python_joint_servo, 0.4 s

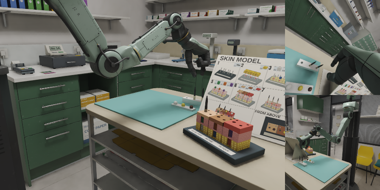R joints 14 24 98 -13 -82 -2, 695 -202 178, -1 -22 -97, 94 -33 7, 13, tips 19 34 148, 21 79 150, 8 52 89, -13 48 79. Torso joints 746. Base. Camera -218 -681 347, 71 65 -27, 67 -74 1
arm.servo_j([0.252, 0.425, 1.714, -0.232, -1.429, -0.029])
arm.gripper.move(0.013)
arm.move_thumb(0.019, 0.034, 0.148)
arm.move_index(0.021, 0.079, 0.150)
arm.move_middle(0.008, 0.052, 0.089)
arm.move_ring(-0.013, 0.048, 0.079)
torso.move(0.746)
base.move(0.000, 0.000, 0.000)

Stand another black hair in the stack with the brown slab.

arm.servo_j([0.173, 0.465, 1.470, -0.293, -1.243, 0.097])
arm.move_thumb(0.020, 0.034, 0.148)
